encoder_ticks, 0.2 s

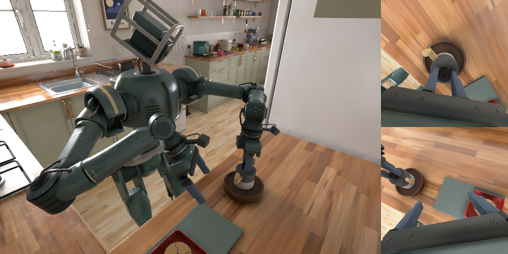R joints 66 52 -50 124 -108 87 31, 458 -158 170, 45 30 -84, 55 -84 0, 110. L joints 88 23 -81 89 -92 98 106, 480 66 119, 0 0 -100, 64 -77 0, 29. Torso joints 426. Base. Camera 738 -527 596, -59 66 -47, 74 67 0
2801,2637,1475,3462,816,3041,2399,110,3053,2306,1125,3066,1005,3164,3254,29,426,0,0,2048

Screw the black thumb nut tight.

2801,2637,1475,3462,816,3041,2399,110,3054,2306,1124,3066,1005,3164,3129,0,426,0,0,2048
